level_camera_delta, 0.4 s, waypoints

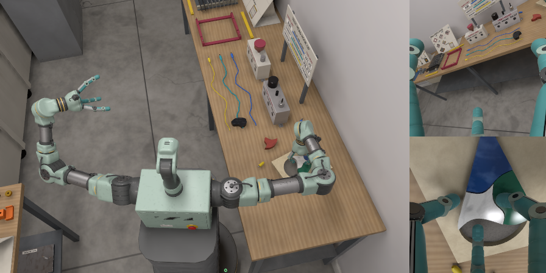R 408 1535 794, 9 99 -12, -21 -9 -97, 54, tips 0 -35 146, 31 18 146, -29 17 147. L -518 1139 928, 85 25 47, 47 7 -88, 142, tips 0 82 147, 71 -41 147, -71 -41 147. Base. Camera 1575, -4 85 52, 100 5 0

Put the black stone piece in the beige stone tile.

R497481502500500500529t500483501i515509501m484510500 L500500500500500500500 B500500500
